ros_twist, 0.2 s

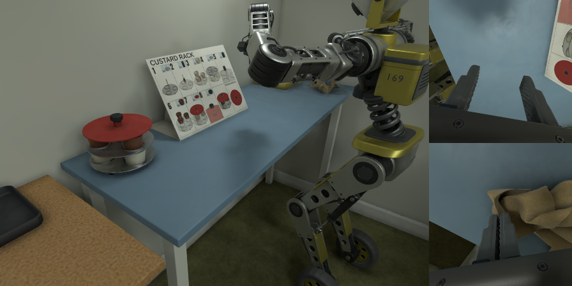R 341 -310 59, -1 0 -100, 85 -53 -1, 2. L 297 298 202, 6 -17 -98, 98 -16 9, 53. Base. Camera -348 1077 463, 66 -59 -46, -66 -75 0

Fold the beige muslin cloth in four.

right_twist: {linear: {x: 0.009, y: 0.019, z: 0.066}, angular: {x: 0.00, y: 0.00, z: 0.00}}
right_gripper: {position: 0.004}
left_twist: {linear: {x: 0.000, y: 0.000, z: 0.000}, angular: {x: 0.00, y: 0.00, z: 0.00}}
left_gripper: {position: 0.053}
cmd_vel: {linear: {x: 0.000, y: 0.000}, angular: {z: 0.00}}
